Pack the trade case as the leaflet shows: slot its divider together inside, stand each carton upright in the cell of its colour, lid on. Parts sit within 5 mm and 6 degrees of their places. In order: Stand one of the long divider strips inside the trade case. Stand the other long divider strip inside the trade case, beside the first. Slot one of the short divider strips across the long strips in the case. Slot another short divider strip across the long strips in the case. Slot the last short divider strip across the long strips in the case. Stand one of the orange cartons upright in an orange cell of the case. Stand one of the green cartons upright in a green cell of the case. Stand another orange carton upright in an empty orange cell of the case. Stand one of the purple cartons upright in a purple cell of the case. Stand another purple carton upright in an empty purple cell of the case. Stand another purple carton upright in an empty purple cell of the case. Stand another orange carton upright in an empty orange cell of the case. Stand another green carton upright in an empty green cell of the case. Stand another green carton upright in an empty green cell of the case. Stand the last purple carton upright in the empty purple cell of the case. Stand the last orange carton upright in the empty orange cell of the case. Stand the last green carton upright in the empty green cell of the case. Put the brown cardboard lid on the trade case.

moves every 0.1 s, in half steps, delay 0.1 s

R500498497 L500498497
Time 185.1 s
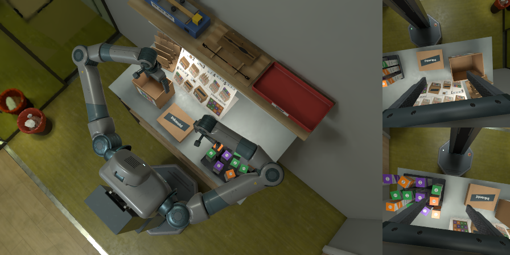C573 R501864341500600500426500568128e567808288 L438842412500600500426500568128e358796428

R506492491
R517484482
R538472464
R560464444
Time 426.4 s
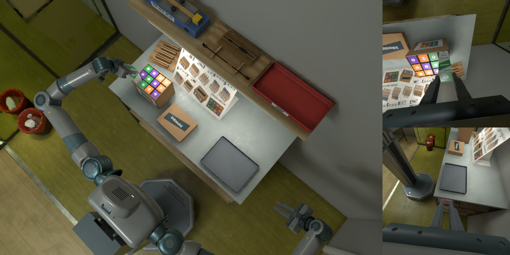C573 R585868257456582537565500576016e556826170 L399858443531587538424500565040e303822382

hold
hold
L498498497
hold
L499500498
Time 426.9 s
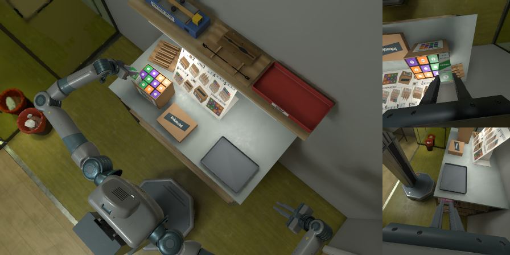C573 R585868257456582537565500576016e556826170 L399861443531587537424500565040e303822382

L499510498
L499524498
L499544498500500497500
L499558498
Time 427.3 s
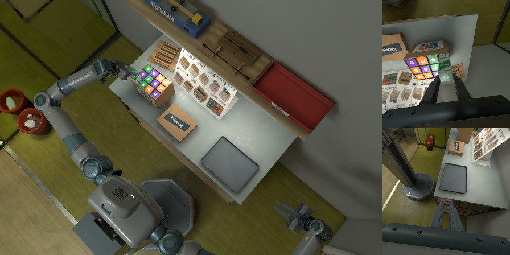C573 R585868257456582537565500576016e556826170 L399863443531587537424500565040e303823382

L499572498
L499576498
L500572497
L499564498
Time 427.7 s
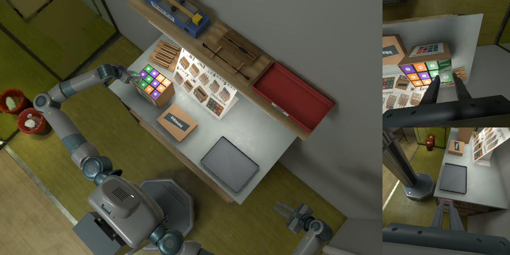C573 R585868257456582537565500576016e556826170 L399875443532587538424500565040e301825380

L498548497
L498534497
hold
L499506498500500500507
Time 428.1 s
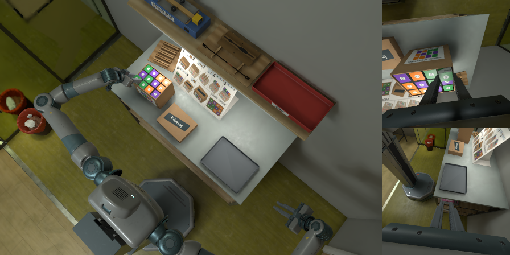C573 R585868257456582537565500576016e556826170 L399885443532587538424500565040e301826380

L499500498
hold
hold
hold
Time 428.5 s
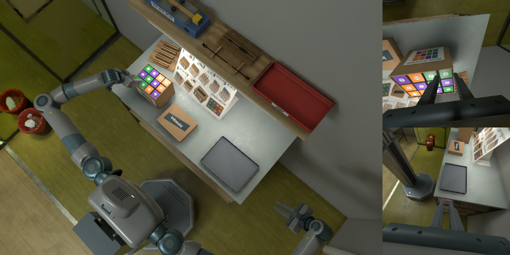C573 R585868257456582537565500576016e556826170 L399887443532587538424500565047e301826380

hold
L499486498
L499470498
L499450498
L498440497
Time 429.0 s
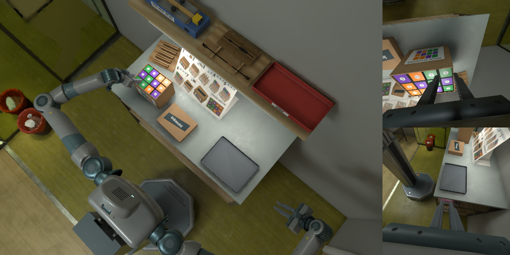C573 R585868257456582537565500576016e556826170 L399884443532587538424500565047e301826380

L499448498
L499466498
L500490500
L497502500
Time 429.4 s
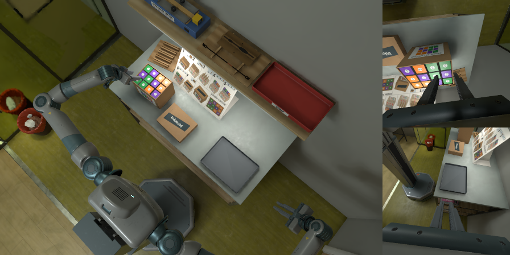C573 R585868257456582537565500576016e556826170 L399876443532587538424500565047e301825380

L497496500
L497486500
L499484498
hold
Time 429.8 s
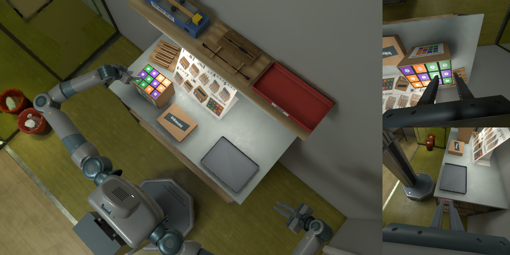C573 R585868257456582537565500576016e556826170 L399875443532587537424500565047e301825380

L499494498
hold
hold
B500501500
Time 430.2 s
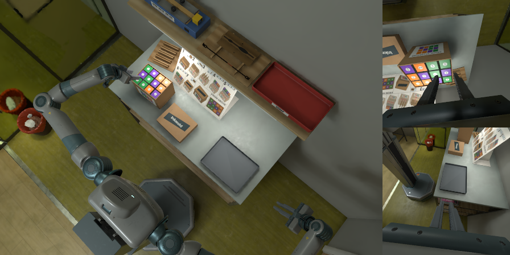C573 R585868257456582537565500576016e556826170 L399874443532587538424500565047e301825381

B500508500
B499520500
B498535500
B498547500
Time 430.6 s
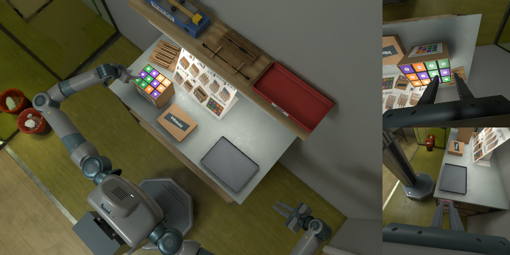C573 R583869258456581538565500576016e553826173 L397873444532587538424500565047e298825383

B498555501
B498559501
B498559500
B498555500
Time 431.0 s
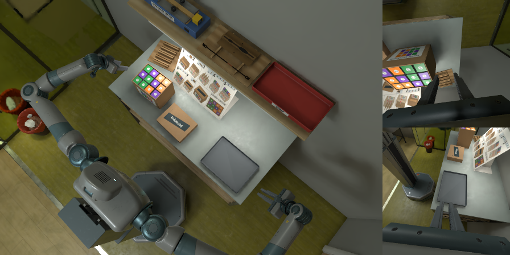C573 R564868275456582537565500576016e536825188 L378874461532587538423501564047e280825398

B498547500
B498536500
B499523500
B500510501
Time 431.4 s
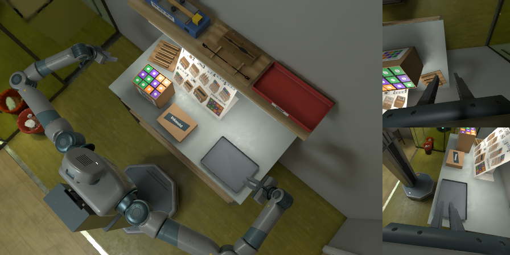C573 R547867289457582537565500576016e519826202 L362874475532587537424501565047e265825412

hold
hold
hold
hold
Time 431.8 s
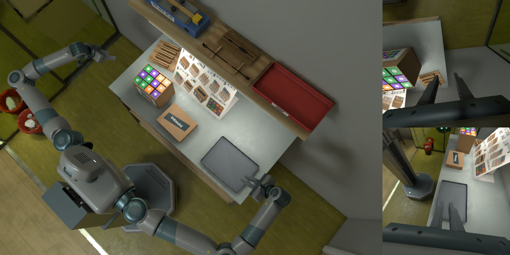C573 R547868290456582537565500576016e518826204 L361874475532587538424500564047e263825413

hold
hold
hold
hold
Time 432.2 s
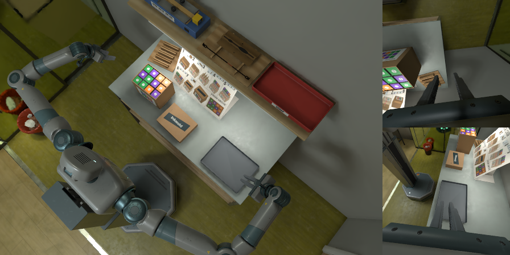C573 R546868290456582537565500576016e518826204 L360874476532587538423500564047e263825413

R492506503498496497500 L513496487
R481512512495490494497 L528494474500500500487
R467522526491482489500 L553488454500502500500
R457532536488474484500 L574482438500502500491
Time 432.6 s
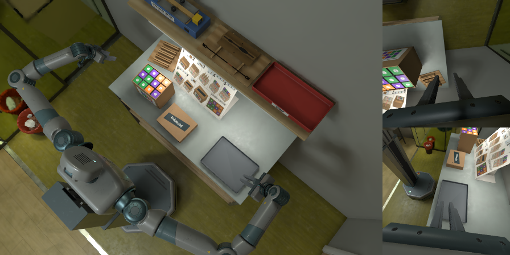C573 R545869291457583535563500578016e518826204 L363873474532587538423500564033e264824414

R447540546487466480500 L592476426500502500500
R442544552487464477496 L600470423500502500492
R439544555488462474500 L603468421500504500500e583466552
R439542555489462473500 L602472419500504500493
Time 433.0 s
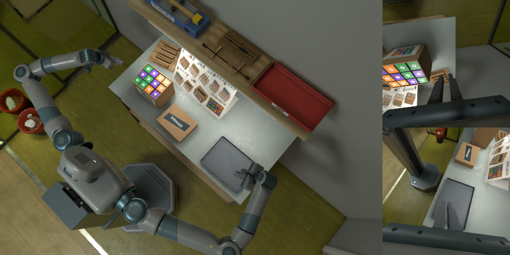C573 R537876299462590521547500588008e521826211 L378870462532587538424500565016e273822421

R440540556491462472500 L601478415
R440538556491462472492e522498571 L600488413
R440538559494460472500 L597502410499502498500
R441538561496460472500 L596512408499504498491
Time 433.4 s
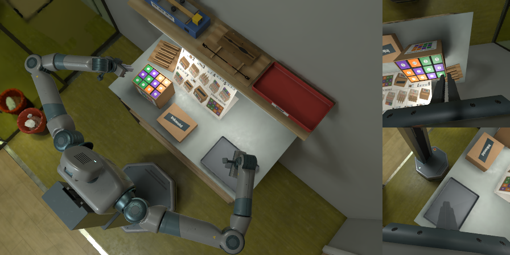C573 R526884309475597506525500597000e525827222 L397866447533587537425500566009e291815430

R441540561498462471500 L593522408
R439538562500462470500 L592528406e632486530
R440536564502462470500 L589536406500502500500
R442534565504462472500 L586542408
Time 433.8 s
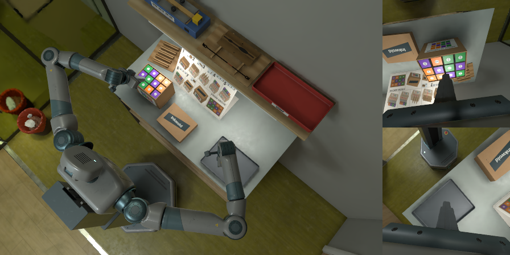C573 R515891321493600500500500600000e528828236 L414869431533587537426500567000e313812437

R440534566506462472500e504508588 L583550408
R439534568506460472500 L579556409499504498500
R440534569508460471500 L574564413
R440534569509462473500 L569572419e627544488
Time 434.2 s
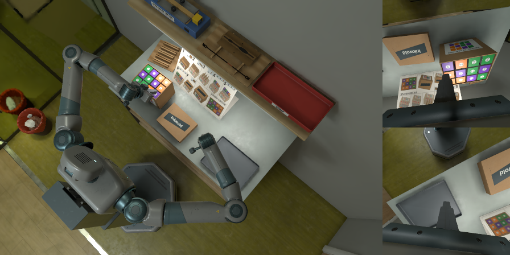C573 R505898333511599503476500597000e529830252 L430878414533587537427500568000e339814439

R438534570512462473500 L555578434502502499500e607548485
R438536570513462475500 L538582451502502499500e574556488
R437538572516460475500 L512590476
R437536572517462477500 L490592500499502498500
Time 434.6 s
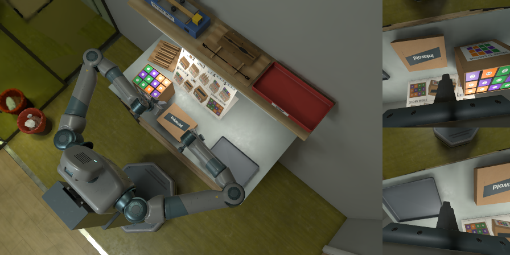C573 R494905346526596513453500588000e527834269 L441893402534587537428499569000e359822437

R439534568516464478500 L472586519e463556508
R444532561515468481500 L460578531
R457528546512476486500 L464560528500502500500
R471522528509484493500 L475544520
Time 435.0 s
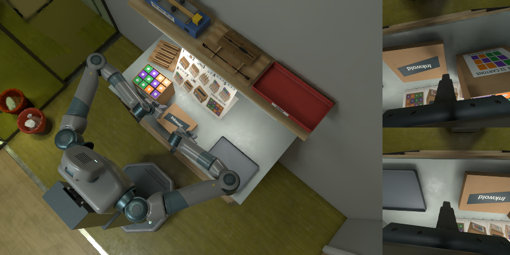C573 R484912359534589529434501575000e523841283 L438909404535587536428500569000e355833438

R487512513505492496500 L487524510
hold
hold
hold
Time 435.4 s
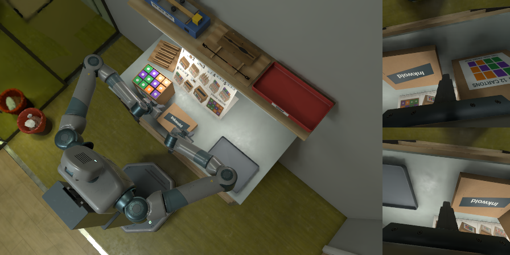C573 R480915363535587535429500570000e522844286 L435915407535587536429500570000e350837438

hold
hold
R500498497
R502500496
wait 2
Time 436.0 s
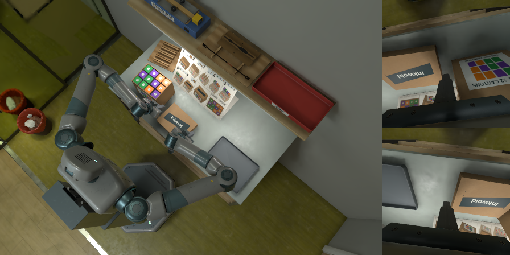C573 R480915362535587535429500570000e522844286 L435915407535587536429500570000e350837438

R499498498
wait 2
R494510502502500499500 L498512501500502500500
R488524504 L495528504
R486540505 L497542502
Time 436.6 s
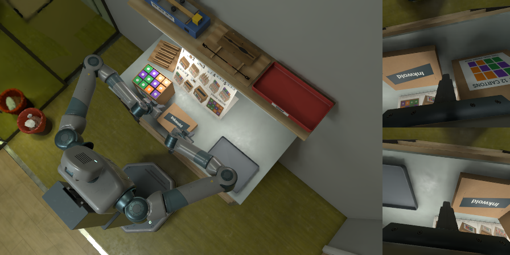C573 R480916363535587535429500570000e522845286 L435916407535587536429500570000e350837438

R491544505 L499546498
R492544503 L504544495
R494538505 L504538492
R491524505 L507524489e515514496
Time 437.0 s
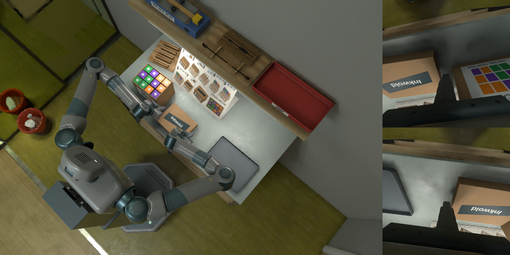C573 R478924364535586536429500570000e520850288 L435924407535587535429500571000e350843438

R489512509 L509512488
R489502509 L510502490
R491500507 L508498491
R494498502501500502500
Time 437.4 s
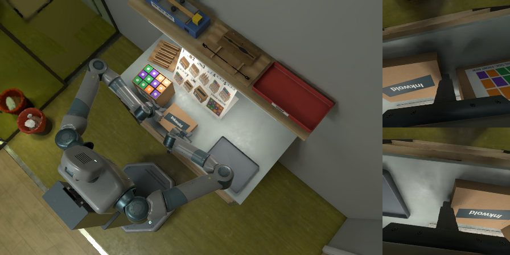C573 R477927365536586535429500570000e518853290 L436927406535587536429500570000e353845437

R494498502501500502500
hold
hold
R493482501 L502482493
R494466502 L502466493
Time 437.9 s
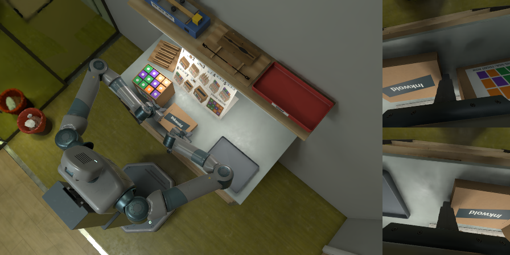C573 R477927365536586535429500571000e518853290 L437927406535587536429499570000e353845437

R497446500 L507444492
R502432499 L510432490
R508414497 L516416488e515444503
R512404496 L520404487e517438502
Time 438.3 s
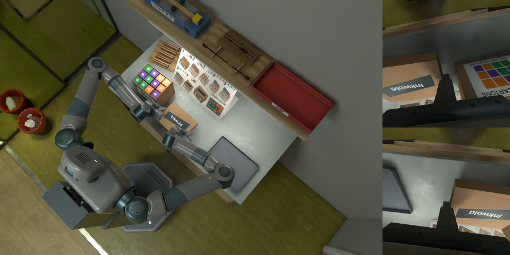C573 R477919365536586535429500571000e519848290 L437919406535587536429499570000e354841437

R513396500501498502500 L520396490e516432501
R509396505e508456491 L516396495499500498500e506432501
R501396514500496500500e504432505 L506398505e493430501
R494396525e499422518 L499398516
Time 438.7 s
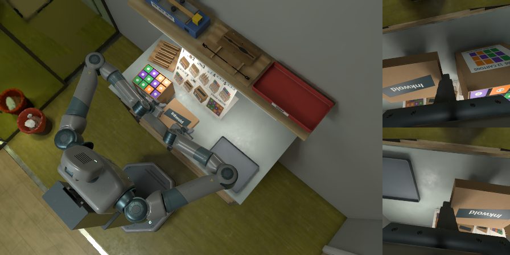C573 R480902365536587535429500571000e522837288 L440902405534587536429499570000e356829438

R483400541 L488402530499500498500
R471412550 L476412541499498498500
R460422563500496503500 L468424553
R454432571 L461434561
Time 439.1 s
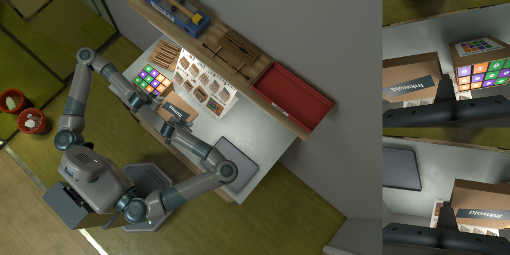C573 R479885371536587535428501570000e520824293 L438886410534587536428500569000e349817438

R447442576 L455444565497500500500
R441450578 L450450569
R438456580500496500500 L445458570499498498500e404488496
R437462582 L444464571499498498500
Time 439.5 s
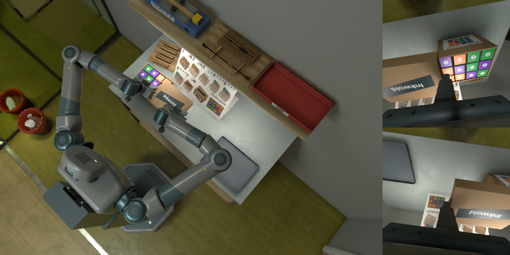C573 R471875384534587535428501569000e513817306 L430875423534587535427500569000e332813439

R438470583 L442470572499498498500
R436476585501496502500 L443476574499498498500
R436484585 L442486572
R436490585501496502500 L441494574499498498500
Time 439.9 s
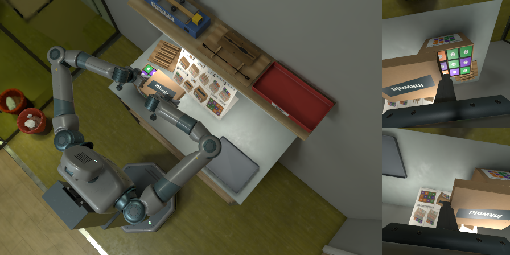C573 R461870398534587534427502568000e502813320 L419871437534587535426501568000e315813437

R435504583501494502500 L441506571499498498500e431514483
R436516580 L443516570499496498500
R441534574501494502500 L446534562
R448546563 L452548552500498500500
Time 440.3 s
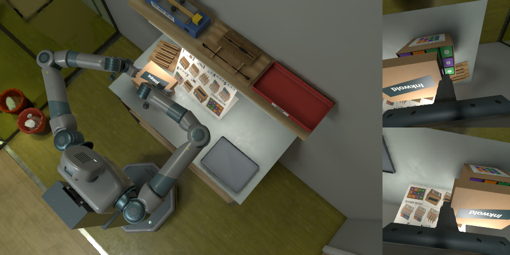C573 R450870413533588534425503566000e490813332 L408872451533588535425502566000e301816434

R461550545 L467550536500498500500
R475542527 L483542518
R487524510 L495524504
hold
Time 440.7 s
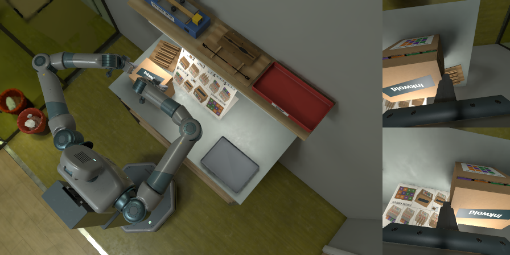C573 R444879423533588534424503566000e482818339 L400880460532588535424502565000e294821432

R494500499
hold
hold
hold
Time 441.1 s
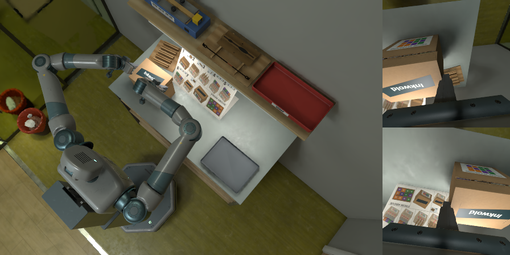C573 R443881423533588535424502565000e482819339 L400882460532588536424502565000e293821432

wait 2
R496498498500498500500 L504498492
L504502492
R496502498 L505504494499502498500
R496502498502500499500 L505506494
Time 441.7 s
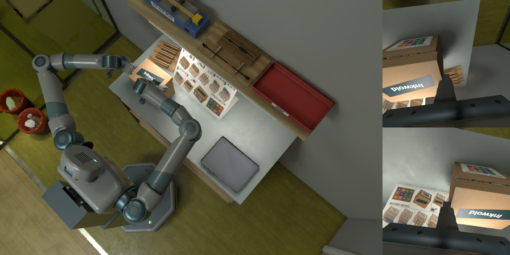C573 R443881423533588534424503565000e482819340 L400882460532588535424502565000e293822432

R494506499 L505506494
R494506499 L504508492
R495506496 L504508489499500498500
R495504494 L505504486
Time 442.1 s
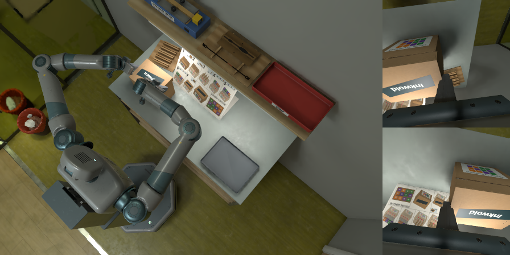C573 R443882423534588534424504565000e481820340 L400884460533588535424502565000e293822432

R495502491 L505500486
R495502494 L505500486
R495504496503500500500 L504502489502502499500
R495506496506500501500
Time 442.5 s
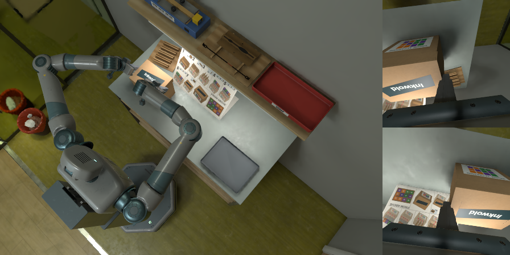C573 R443883422534588534424503565000e482821339 L400885459533588535424503565000e293823432

R495508496 L504504492504502499500
R494510499506498501500 L504504492
R496510501 L505506494504502499500
R496510501504498502500 L506506495
